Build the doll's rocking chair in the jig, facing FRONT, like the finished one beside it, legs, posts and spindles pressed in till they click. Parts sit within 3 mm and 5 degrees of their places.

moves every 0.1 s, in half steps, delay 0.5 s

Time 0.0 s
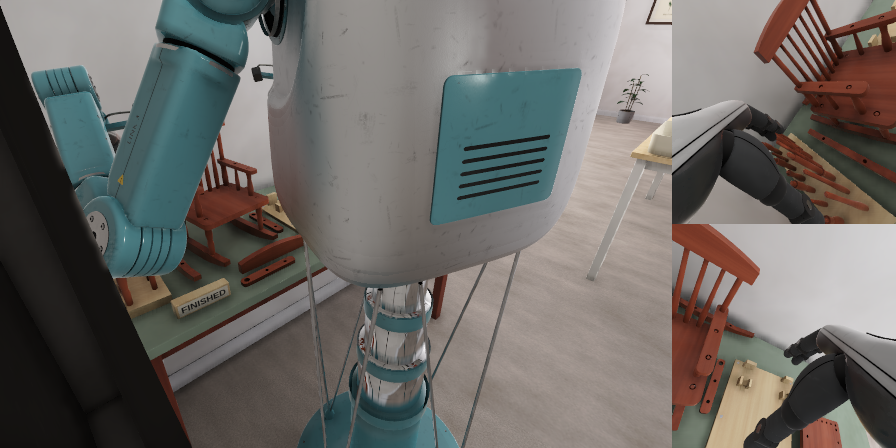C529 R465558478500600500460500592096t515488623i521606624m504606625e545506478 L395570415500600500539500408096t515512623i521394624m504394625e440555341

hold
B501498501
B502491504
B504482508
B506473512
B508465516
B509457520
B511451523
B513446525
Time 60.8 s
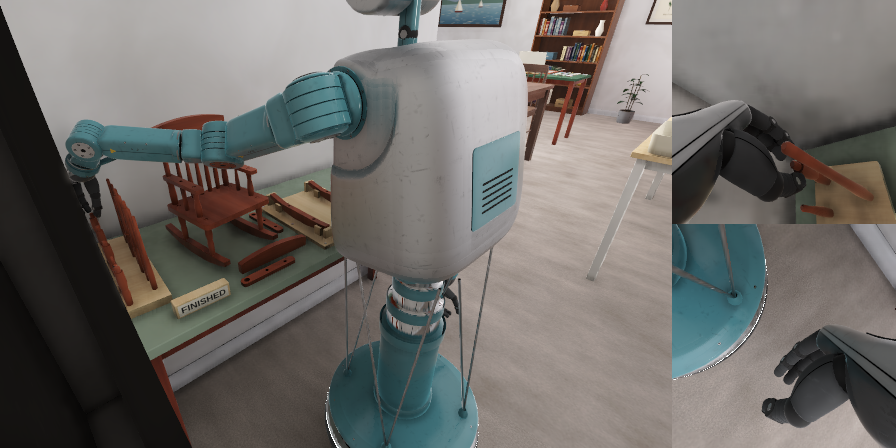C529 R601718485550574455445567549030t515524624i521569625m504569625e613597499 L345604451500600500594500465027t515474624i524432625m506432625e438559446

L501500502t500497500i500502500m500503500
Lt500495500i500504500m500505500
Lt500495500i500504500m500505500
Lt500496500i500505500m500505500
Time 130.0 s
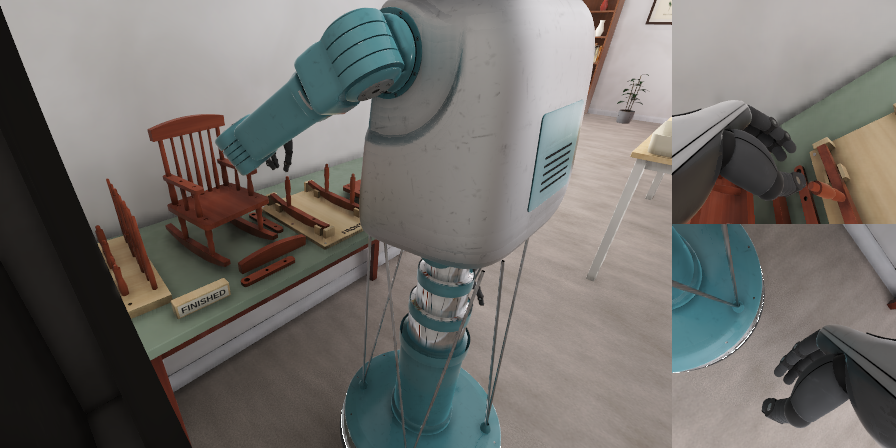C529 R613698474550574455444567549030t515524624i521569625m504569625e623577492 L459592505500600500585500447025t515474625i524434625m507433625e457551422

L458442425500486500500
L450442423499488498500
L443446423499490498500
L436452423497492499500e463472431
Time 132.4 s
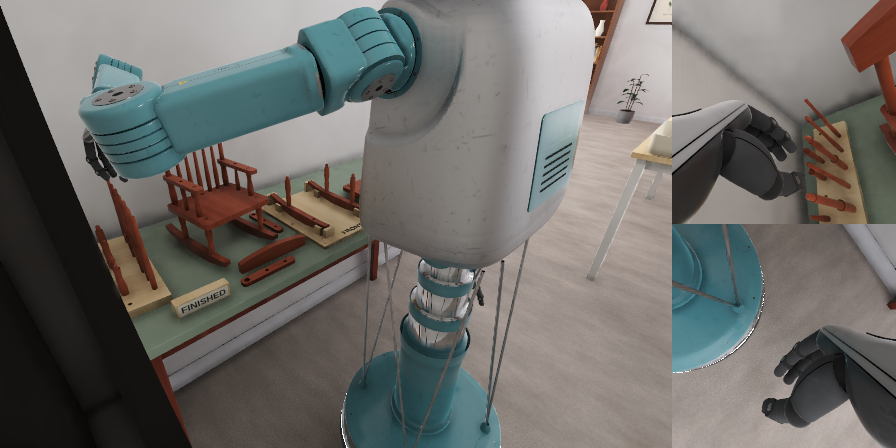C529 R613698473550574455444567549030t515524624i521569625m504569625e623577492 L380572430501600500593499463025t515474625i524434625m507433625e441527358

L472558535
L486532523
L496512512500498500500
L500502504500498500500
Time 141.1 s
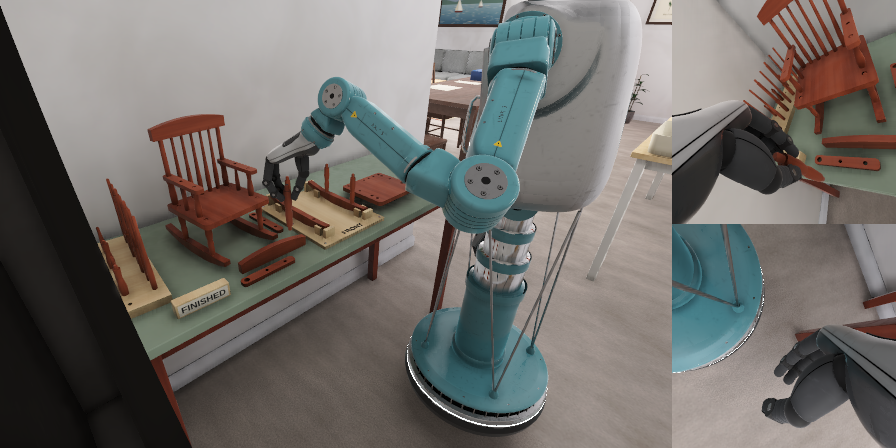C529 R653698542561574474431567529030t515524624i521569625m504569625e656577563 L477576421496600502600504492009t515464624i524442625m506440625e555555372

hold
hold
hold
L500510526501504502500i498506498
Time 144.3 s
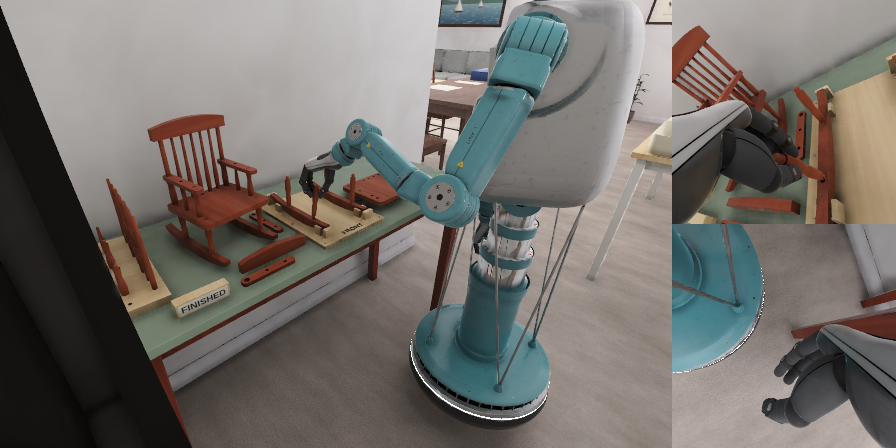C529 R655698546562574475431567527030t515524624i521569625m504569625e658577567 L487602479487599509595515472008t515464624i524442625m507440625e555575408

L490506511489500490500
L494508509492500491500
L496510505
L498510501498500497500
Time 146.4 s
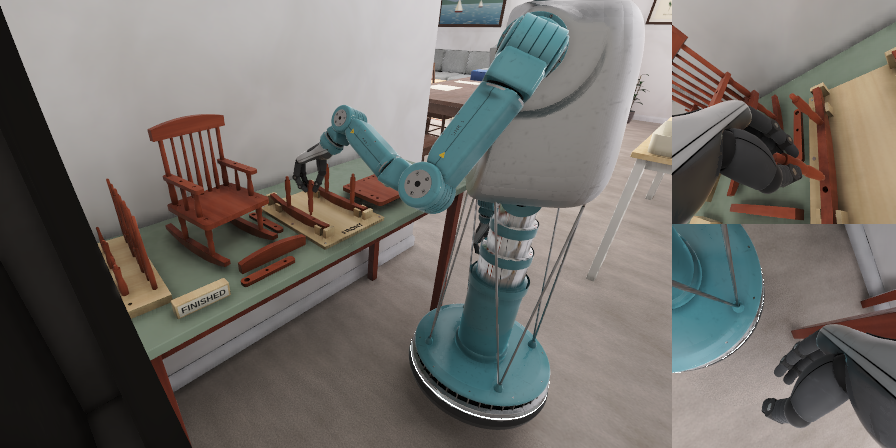C529 R655698546562574475431567527030t515524624i521569625m504569625e658577567 L483600483496600499596503471008t515464624i524442625m507440625e546572418

hold
L500504500
L500504500
L500506500
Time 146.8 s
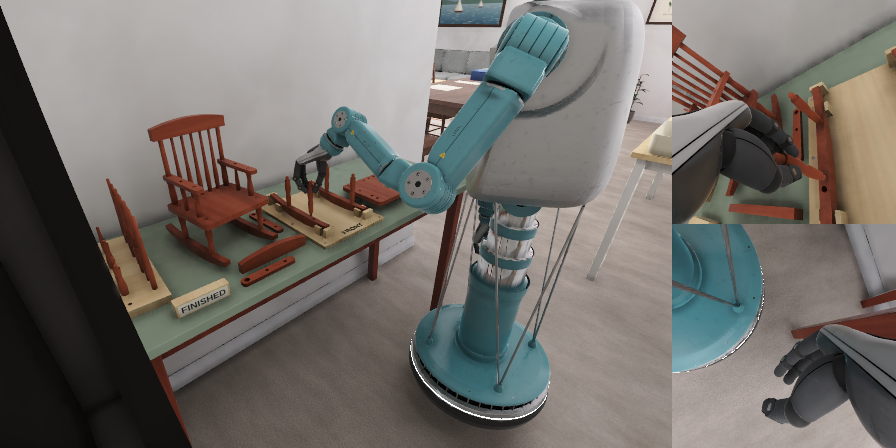C529 R655698546562574475431567527030t515524624i521569625m504569625e658577567 L483601483496600498596503471008t515464624i524442625m507440625e547573418

L500506500
L500500500
hold
hold
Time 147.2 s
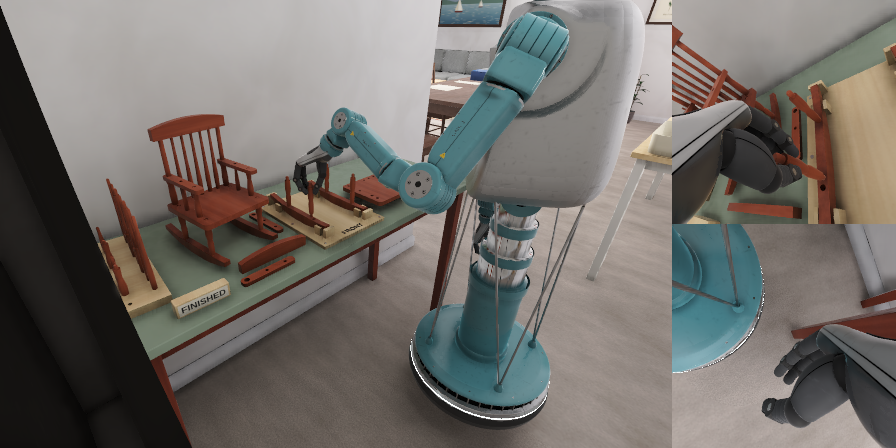C529 R655698546562574475431567527030t515524624i521569625m504569625e658577567 L483602483497600498596502471008t515464624i524442625m507440625e547573418

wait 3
L501488487505500504500
L505480475511500510500
L508482464514500515500
L508490464516500514500
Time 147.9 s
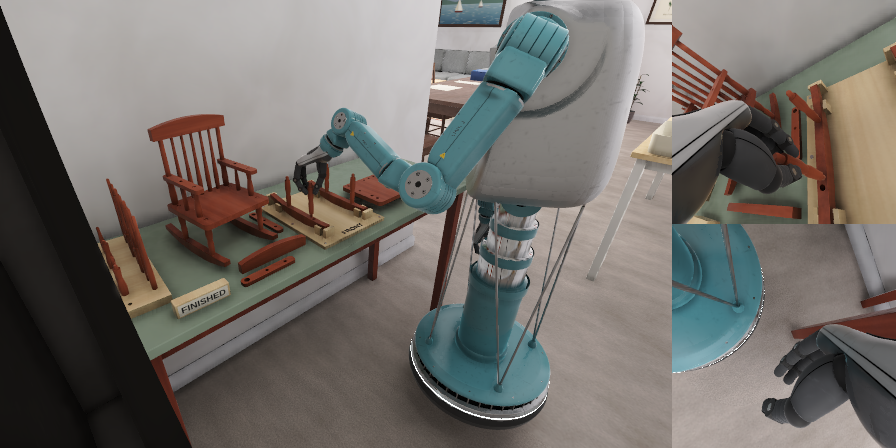C529 R655698546562574475431567527030t515524624i521569625m504569625e658577567 L483602483497600498596502471008t515464624i524442625m507440625e547573418

L506496477511500510500
hold
hold
hold
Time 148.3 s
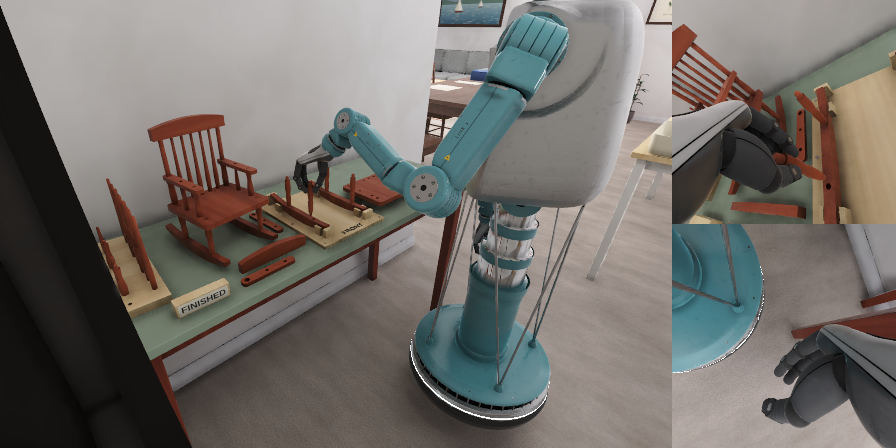C529 R655698546562574475431567527030t515524624i521569625m504569625e658577567 L483599480492600503596508472008t515464624i524442625m507440625e548573414

hold
L509510511496500500500
L517520520493500500500
L515520516
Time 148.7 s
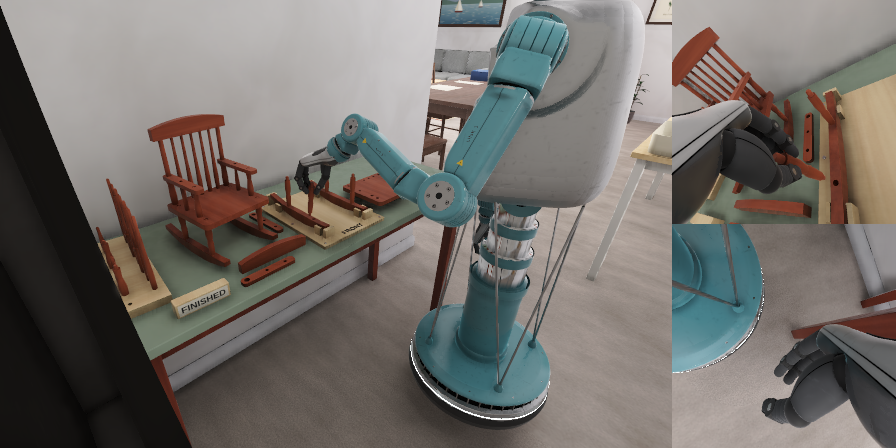C529 R655698546562574475431567527030t515524624i521569625m504569625e658577567 L484598476487599509595515472008t515464624i524442625m507440625e554574406

L506512506
L502508499
L502504496
L504502495
L502502496
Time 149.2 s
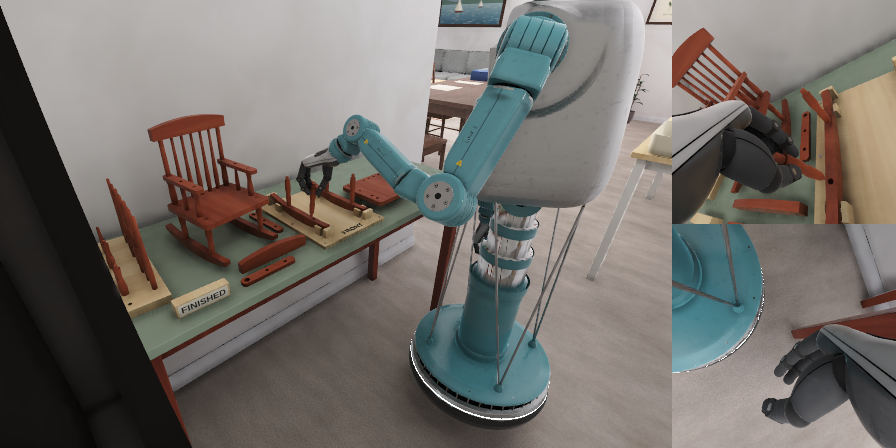C529 R655698546562574475431567527030t515524624i521569625m504569625e658577567 L486600478486599507595515472008t515464624i524442625m507440625e554575408

L497502502495500496500
L491502508490500492500
L489502512488500489500
L492502513490500488500
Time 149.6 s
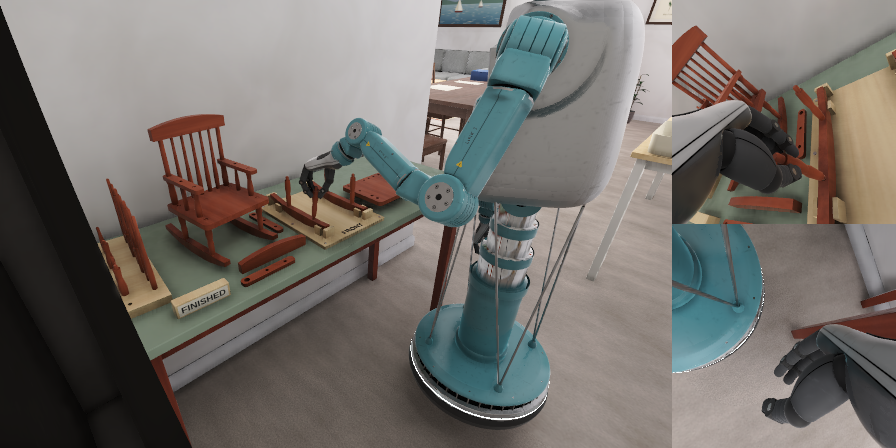C529 R655698546562574475431567527030t515524624i521569625m504569625e658577567 L487602478487599506595514472008t515464624i524442625m507440625e555575409

L492504510492500491500
L494504506494500494500
L498504504
hold
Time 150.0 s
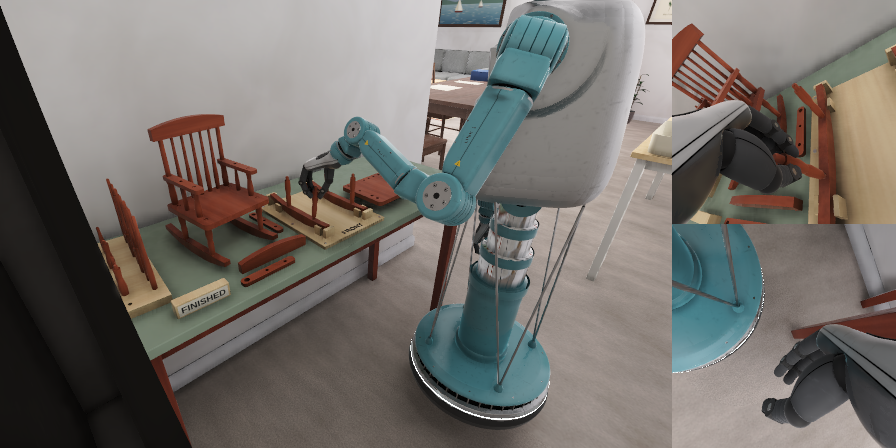C529 R655698546562574475431567527030t515524624i521569625m504569625e658577567 L486602479489599503595511472008t515464624i524442625m507440625e553575410

L500504500
hold
hold
L502506499499500498500
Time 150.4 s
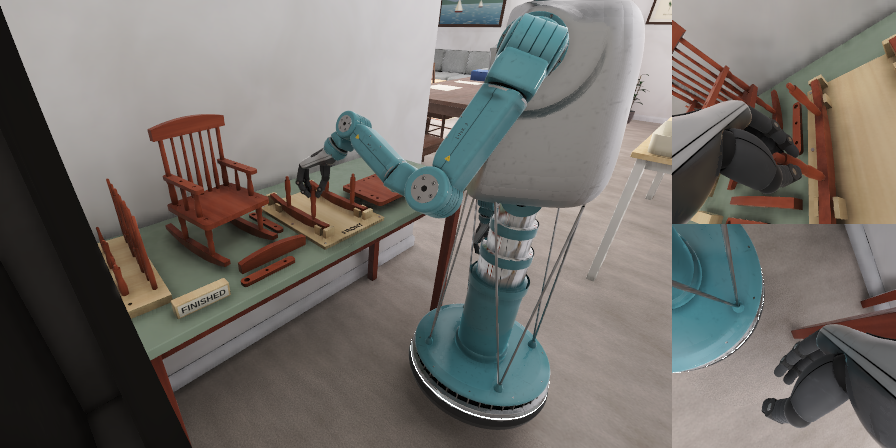C529 R655698546562574475431567527030t515524624i521569625m504569625e658577567 L485603480495600497596503471008t515464624i524442625m507440625e549574415

L502510499
L500510500
L500512500500500500500t502489497i498505499m500506498
Lt501496499i499502499m500502499
Lt500501500i500499500m500499500
Lt500501500
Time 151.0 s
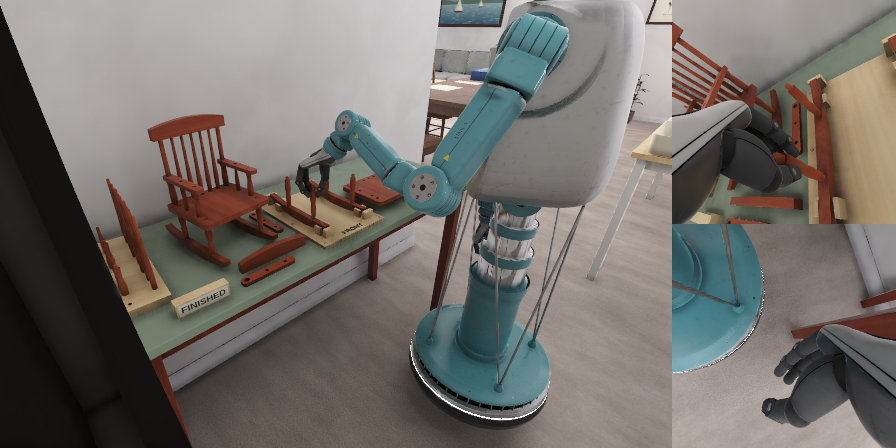C529 R655698546562574475431567527030t515524624i521569625m504569625e658577567 L485603481496600496596503471008t515464624i524442625m507440625e549574416

Lt500502500i500498500m500498500
Lt500502500i500497500m500498500
Lt500506500i500494500m500494500
Lt500506500i500493500m500494500
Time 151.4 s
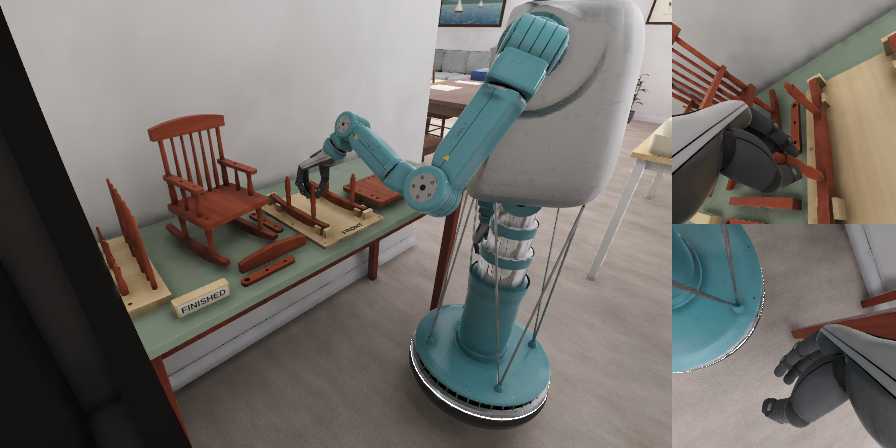C529 R655698546562574475431567527030t515524624i521569625m504569625e658577567 L485603481496600496596503471009t515465624i524442625m507440625e549574416

Li500496500m500497500
hold
L500496500
L500482500i500500501
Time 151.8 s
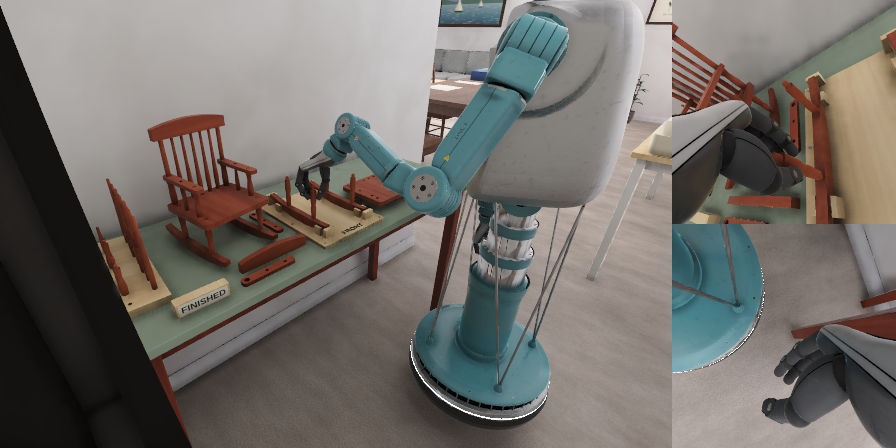C529 R655698546562574475431567527030t515524624i521569625m504569625e658577567 L485604481496600496596502471014t515467624i524440625m507438625e549574416

L500466500
L500458500
L500458500
L494460499502500499500
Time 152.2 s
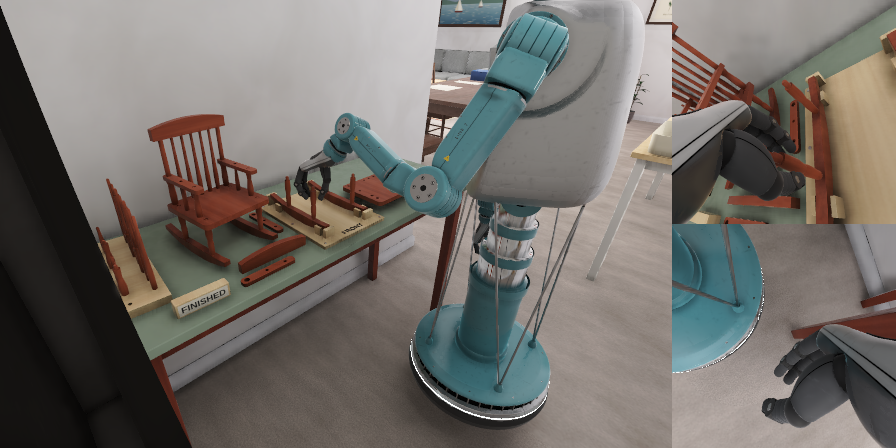C529 R655698546562574475431567527030t515524624i521569625m504569625e658577567 L485604481496600496596502471025t515473624i524434625m507433625e549574416

L487464501504500495500
L476478504506500494500
L470492505506500494500
L478498502
